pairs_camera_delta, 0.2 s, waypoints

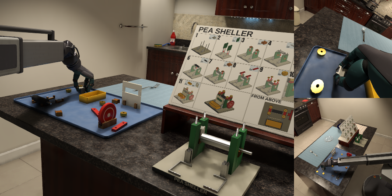R -313 -47 1302, -21 88 43, 78 -12 61, 21, tips 15 28 123, 21 63 123, 4 64 123, -13 61 120, -28 60 108. Base. Camera 381, 7 -95 -29

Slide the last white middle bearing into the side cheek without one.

position x=+0 y=+0 z=+0 grip=-15 thumb thumb_x=+1 thumb_y=+8 thumb_z=-2 index index_x=+0 index_y=-2 index_z=+0 middle middle_x=+0 middle_y=-1 middle_z=+0 ring ring_x=+0 ring_y=-3 ring_z=+0 little little_x=+1 little_y=+0 little_z=+0
